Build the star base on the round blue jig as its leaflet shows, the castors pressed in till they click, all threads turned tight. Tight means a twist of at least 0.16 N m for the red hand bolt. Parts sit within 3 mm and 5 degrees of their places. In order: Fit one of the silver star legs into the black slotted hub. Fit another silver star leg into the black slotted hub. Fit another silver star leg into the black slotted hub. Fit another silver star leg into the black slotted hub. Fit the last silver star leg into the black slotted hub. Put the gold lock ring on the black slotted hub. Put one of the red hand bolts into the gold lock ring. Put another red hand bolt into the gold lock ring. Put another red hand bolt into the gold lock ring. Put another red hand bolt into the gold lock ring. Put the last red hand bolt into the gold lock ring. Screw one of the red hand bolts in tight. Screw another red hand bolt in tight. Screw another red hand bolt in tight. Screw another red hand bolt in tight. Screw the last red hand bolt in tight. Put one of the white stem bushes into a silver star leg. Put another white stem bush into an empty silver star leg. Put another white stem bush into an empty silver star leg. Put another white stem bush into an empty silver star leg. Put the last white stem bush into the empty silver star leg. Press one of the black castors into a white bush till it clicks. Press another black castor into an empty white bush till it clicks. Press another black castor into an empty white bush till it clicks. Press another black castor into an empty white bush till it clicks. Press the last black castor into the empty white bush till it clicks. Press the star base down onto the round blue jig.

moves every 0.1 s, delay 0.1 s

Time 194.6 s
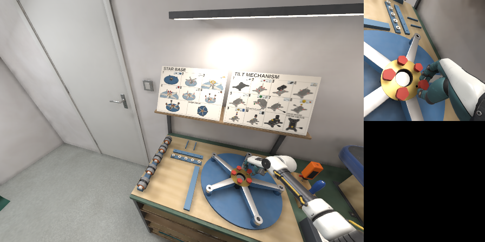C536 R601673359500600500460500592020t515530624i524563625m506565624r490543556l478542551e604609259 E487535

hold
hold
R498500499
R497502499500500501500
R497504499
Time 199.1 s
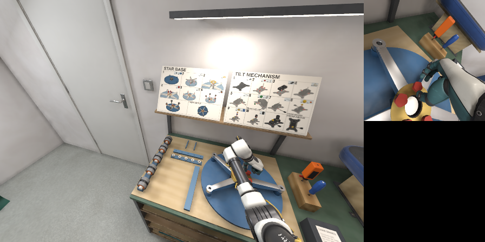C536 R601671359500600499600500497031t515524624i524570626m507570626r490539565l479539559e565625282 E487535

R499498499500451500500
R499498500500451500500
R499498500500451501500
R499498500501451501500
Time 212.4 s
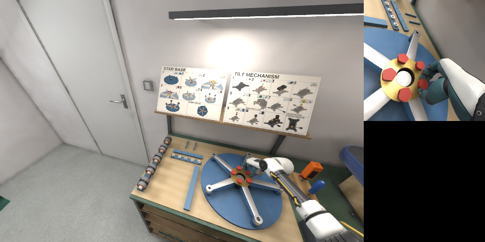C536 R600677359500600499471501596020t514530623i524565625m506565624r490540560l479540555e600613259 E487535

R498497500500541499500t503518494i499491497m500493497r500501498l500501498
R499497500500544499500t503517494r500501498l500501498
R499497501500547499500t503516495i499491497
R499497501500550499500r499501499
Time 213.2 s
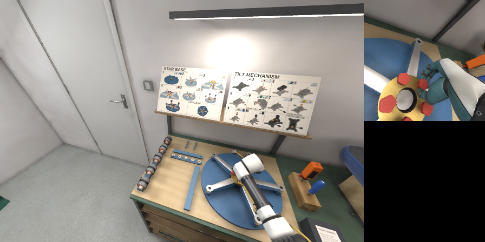C536 R601677360499600500584501555020t515530623i524565625m506565624r490542556l478542551e576629265 E487535

R500497500499553499500t503527490i498485496m499488496
R500497500499552499500t503526490
R500497499499548499500t503525491i498487496m500489497
R500497499500545499500t503521493i498490497m500492497
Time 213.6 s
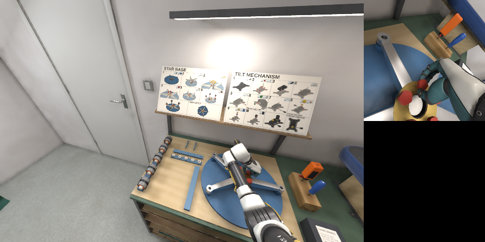C536 R601677360499600500599501485019t514530624i524564625m505564624r490543556l478542551e563625283 E487535

R499497498500533500500t502510498i499495499m500496499
R499497498500515500500t501500500i501500500m500500499
R499497498500493500500t500498500i500502500m500502500
R499498499500474500500t500497500i500503500m500503500
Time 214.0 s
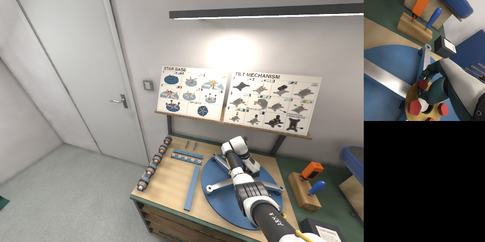C536 R601677359500600500582500442022t514528624i524565626m506565625r490543556l478542551e558615297 E487535

R499498498500461500500
R499498498500454500500
R499498498501451500500i500501500r500499502l500499503
R500499499501448500500t501499500r500498506
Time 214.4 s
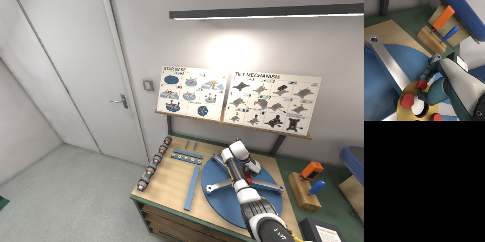C536 R601677360500600499599500486027t514526624i524568626m506568625r490543556l478542551e563625283 E487535

R499499499501448500500m501501500r500499504l501497504
R499498499500448500500r500497504l501498503
R499498499500449501500r500498504l501499503
R500498499500449501500
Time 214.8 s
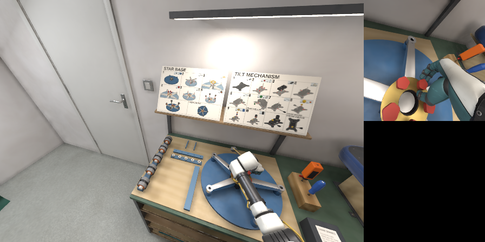C536 R601677360500600499583500556029t515525624i524568626m506568625r490541561l479539556e576629265 E487535

R500498499501449501500r500500502l500500502
R500498499501452501500r500500502l500500502
R500498500501455501500r500501502
R500498500501458501500
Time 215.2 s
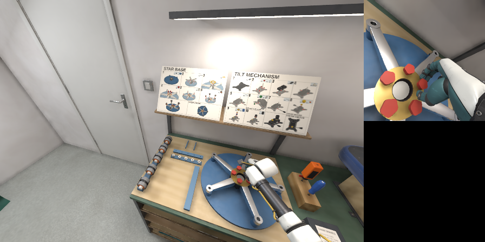C536 R600677359500600499527501596029t515525624i524568626m507569625r490539565l479539558e592621256 E487535

R500499500500462501500
R500498500500464501500t500503500i500496500
R500498501500464500500t500504500
R500498500500464500500t500504500
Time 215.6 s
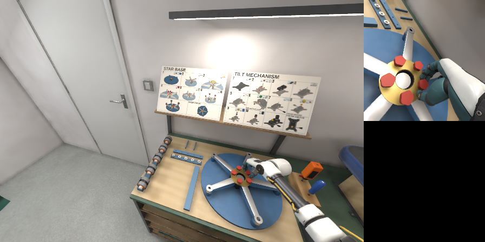C536 R600677359500600499471501596028t515525624i524568626m507569625r490540566l479539559e601613259 E487535

R500498500500466500500t501508498i499494498m500495499r500500499
R499497500501477501500t502524491i498487495m499487495r500500497l500501498
R498497500500493500500t504536483i497480492m499481492l501500497
R499497500500513500500m499484493r500500497l501501497
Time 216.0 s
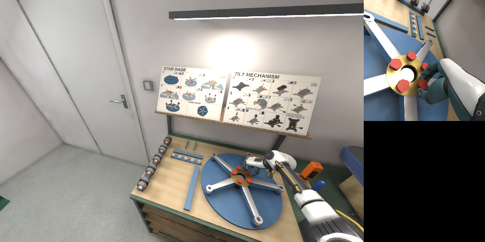C536 R601677359500600500433500574020t516530624i524564625m506566624r490540565l478539559e599610268 E487535

R499497499500528500500i497481493r500500497l501501498
R499497499500536500500t503531487i496483495m500487495r500500497l500500498
R498497500500538499500t502524491i497487496m500489496r500500497l500500498
R498497500500537499500t502516495i497490497m500493498r500500497l500500498
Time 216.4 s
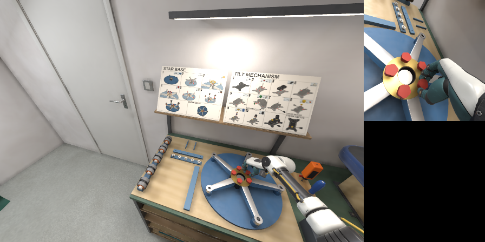C536 R600677359499600499459501591018t515531623i525563625m506565624r490540561l479540555e601611261 E487535

R499498500501538500500t501508498i498494498m500497499l500501498
R499498500500541500500t501506498i499496498m500498499r500501497l500501498
R499498500500543500500t501503499i499497499m500499500l500501498
R500498500500547499500t501504499r500501499l500501499
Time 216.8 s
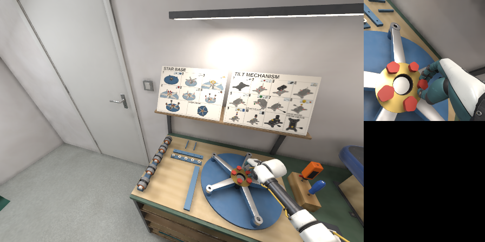C536 R600677359499600500512500599020t515530624i524564625m506566625r490540558l478541553e596619255 E487535

R500498500500550499500t502508498i499495499m500496499r499502500
R500498499499552499500t502515496i498492498m500494498
R500498499499552499500r500501499
R500498499500552499500t501513496
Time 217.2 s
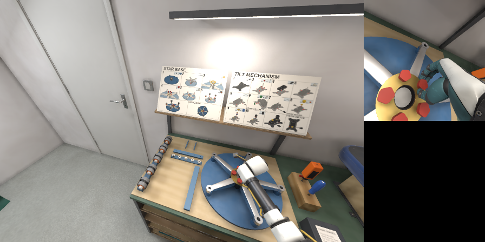C536 R601677360499600500572501569020t515530624i524564625m506566625r490542557l478542552e580628261 E487535

R500498499500552499500
R500498499499552500500t501511497m500496498l500500499
R500498499499552500500i499493498
R500498498499549499500
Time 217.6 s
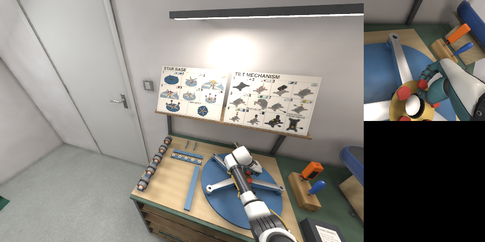C536 R601677360499600500600501503020t515530624i524564625m506565625r490543556l478542551e565628278 E487535

R499497498500545499500t501511497i499494498m500497499
R499497498500532500500t501505499i499497500m500498500
R499497498500515500500t500499500i499500500m500500499
Rt500497500i500502500m500502500
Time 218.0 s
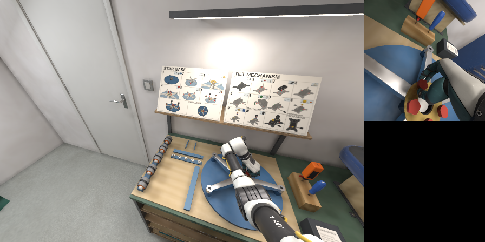C536 R601677359500600500584500445020t515530624i524564626m506566625r490542556l478542551e558616295 E487535

R499498498500500500500i500503500m500502500
Rt500499500m500502500
Ri500501500m500500499
R499498499i500502500m500499500r500500501l500500501
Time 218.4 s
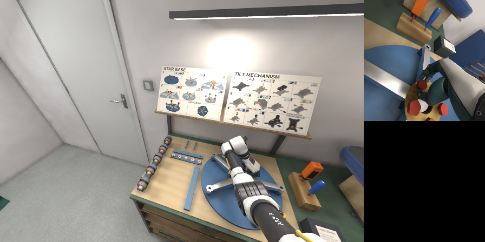C536 R601677360500600500582500442026t515527624i524567626m506568625r490542556l478542551e558615297 E487535

Rt500499500m500500501r500500503l501498503
Rm500501501r500499504l501498505
Rr500498507l500499503
Rm500501500l500499505
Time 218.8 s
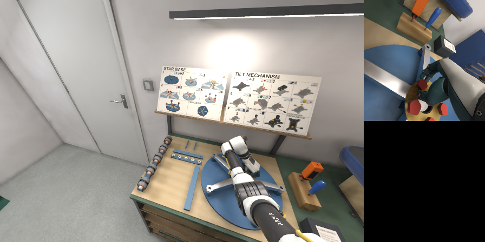C536 R601677360500600500582500443028t514526624i524569626m506568625r490542560l479540555e558615297 E487535

R500498498r499501503
Rr500500502l501500504
hold
hold
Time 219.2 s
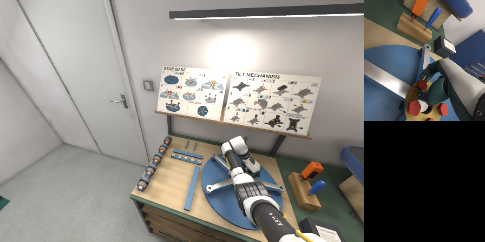C536 R601677359500600500582500443028t514526624i524569626m506569625r490541565l479539559e558616297 E487535

R499498498500483500500r500500501
R499498498500466500500
R499499496500455500500
R500497498501450500500
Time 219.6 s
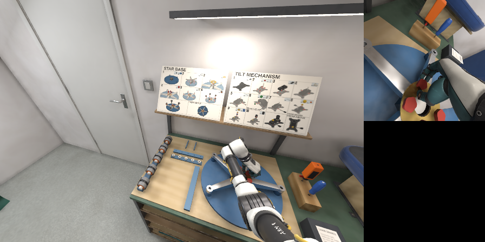C536 R601677359500600499595500469028t514526624i524569626m506569625r490541566l479539560e560621289 E487535

R500498498501445500500
R500498499500443500500
R500498499500444500500
R499498499501444500500
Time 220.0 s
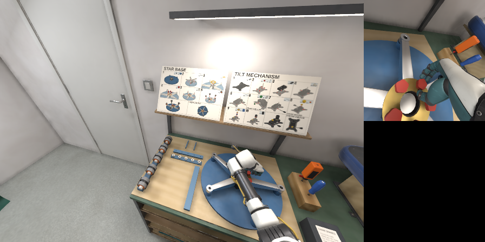C536 R601677359500600499590500544028t514526624i524569626m506569625r490541566l479539560e571630270 E487535

R499498499501444501500
R499498500501446501500
R500498500501450501500
R500498500501455501500
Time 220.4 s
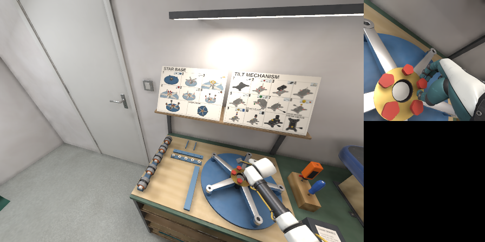C536 R600677359500600500534500594029t514526624i524569626m506569625r490541566l479539560e589624256 E487535

R500498500500460501500
R500498500500463501500t501504500i500495499
R500498500500463500500
R501498500500463500500t501500500i500498500
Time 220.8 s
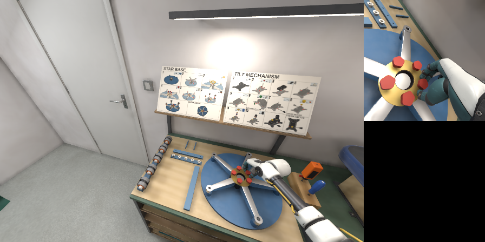C536 R600677359500600499478500597026t515527624i524568626m506569625r490541566l479539560e600614257 E487535

R500498500500467500500t501515495i498491497m500491497r500500499l500500498
R499498500500480501500t504532486i497482494m499483493r500500497
R499498500500496501500t506543476i496475490m499477489l500500497
R499498499500515500500t504536482i497480492m500482492r500500497
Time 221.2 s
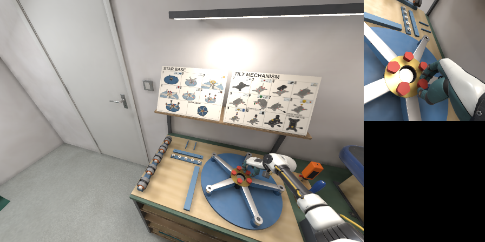C536 R601677359500600499444500583019t516532623i523565625m505566624r490541564l479540558e601610264 E487535

R499498499500528499500t504537481i498479492m500482492r500500497l501501498
R499498499500535499500t503535483i498479493m500483493l501501498
R499498500500537500500t503532485i498481493m500483493r500500497l501501498
R499498500501538500500t503526489i497485495m500486495l500500498
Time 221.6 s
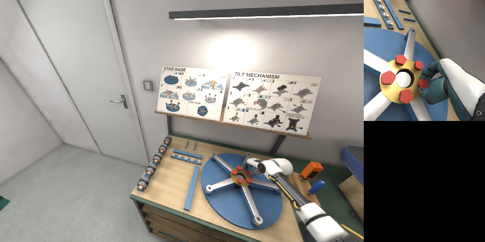C536 R601677359500600499479501598018t515532623i524565625m505566624r490541561l479540555e601613258 E487535

R499498500500539500500t503521492i498488496m500489496r500500497l500500498
R500498500500543499500t502515495i498491497m500492497l500500498
R500498500500549499500t502508498i498494498m500495498r499501498l500500498
R500498500500553499500i498495499l500501498
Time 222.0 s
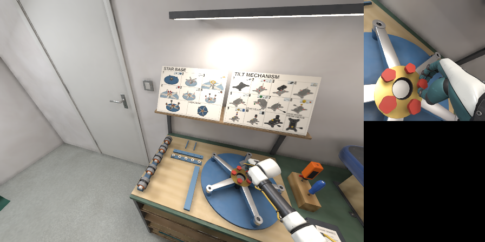C536 R601677359499600500536500593019t515531623i525565625m506566625r491541558l479541553e593621255 E487535

R501498500500555499500t501510497i498494498
R501498499499556499500t501514496i498492498m500494498r500501499l500501499
R500498499499557499500t502520493i498490497m500492497
R501498499499557499500t502525491i498487496m500490496r500502499
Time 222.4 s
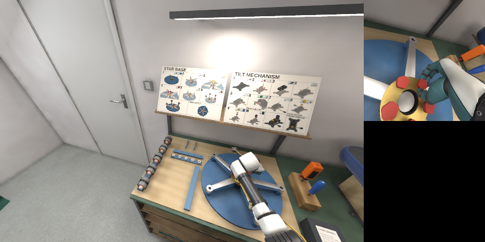C536 R601677359499600500591501542020t516530623i524565625m506565624r490542556l478542551e575629265 E487535

R501498499500557499500t502526490
R501498498500553499500
R501498498499549500500t503523492i498490497m500492497
R500498497499539500500t502514496i499494498m500495498
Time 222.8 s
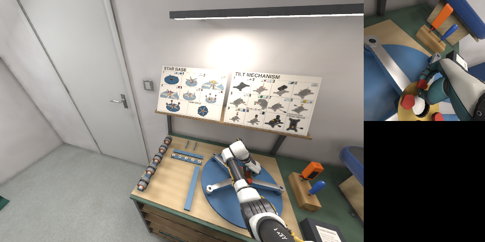C536 R601677359500600500594500467019t515530623i524564625m506564624r490543556l478542551e562624286 E487535

R500498497500522500500t501502500i500499500m500499500
R500498497500501500500t500498500i500502500m500502500
R500498497500479500500t500497500i500503500m500503500
R500498498500465500500
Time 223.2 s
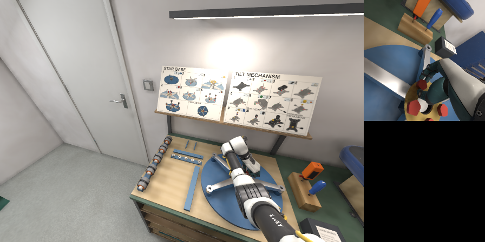C536 R601677359500600500585500447023t515527624i525565625m506566624r490543556l478542551e559616295 E487535

R500499498501455500500m500501500
R500498499501449500500m500499500
R499499498500444500500
R499498499500442500500
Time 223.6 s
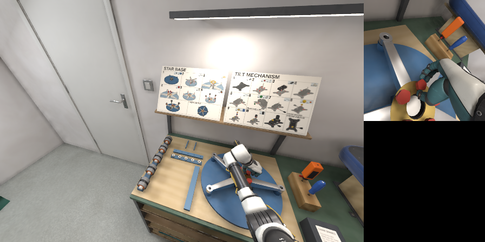C536 R601677359500600499600500509026t515526624i525567625m506567624r490543556l478542551e565627279 E487535

R499498499501443500500
R499498499501443501500i499501500m500501500r500498503l500499503
R499498499501445501500t500499500l500498504
R499497500501447501500r500498503
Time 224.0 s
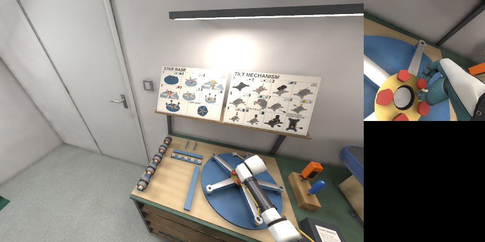C536 R601677359500600499563501578027t515526624i524568625m506567624r490542557l478541552e581628261 E487535

R498497500501450501500
R498498500501456501500r500500502
R499498500501460501500
R499498500500463501500t500504501i500501500m500501501r500499506l501499505
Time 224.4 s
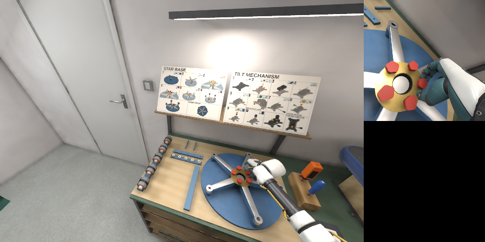C536 R601677359501600500501500600028t515525624i524569625m506568625r490541560l478540555e596618255 E487535

R500498500500464501500
R500498500500464501500t500501500
R499497500501468500500t501513496i499492499m500492498r500501500l500501500
R498497501501482500500t504531487i498482495m499483493r500500497l501500498
